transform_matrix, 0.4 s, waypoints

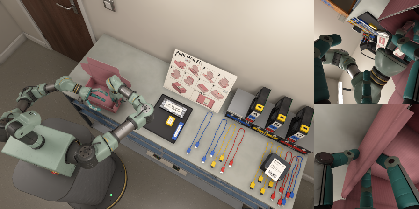R 495 -143 39, 0 5 -100, 11 99 5, 6, tips 0 -23 143, 6 2 146, -4 2 147. L 409 -92 158, -4 -93 -37, 47 31 -82, 101, tips 0 59 147, 50 -29 146, -51 -29 146. Base. Camera -84 -607 1492, 39 13 -91, 30 -95 0
right matrix: -0.994 0.110 0.002 0.495 0.110 0.993 0.051 -0.143 0.003 0.051 -0.999 0.039; gripper: 0.006; thumb: 0.000 -0.023 0.143; index: 0.006 0.002 0.146; middle: -0.004 0.002 0.147
left matrix: -0.880 0.474 -0.045 0.409 0.214 0.310 -0.926 -0.092 -0.425 -0.824 -0.374 0.158; gripper: 0.101; thumb: 0.000 0.059 0.147; index: 0.050 -0.029 0.146; middle: -0.051 -0.029 0.146
base: 0.000 0.000 0.000

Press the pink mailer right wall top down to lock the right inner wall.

right matrix: -0.994 0.109 0.002 0.495 0.109 0.993 0.050 -0.144 0.004 0.050 -0.999 0.039; gripper: 0.029; thumb: 0.000 -0.004 0.134; index: -0.026 -0.015 0.116; middle: 0.028 -0.017 0.115
left matrix: -0.852 0.518 -0.075 0.395 0.132 0.074 -0.988 -0.156 -0.507 -0.852 -0.131 0.153; index: 0.051 -0.030 0.147
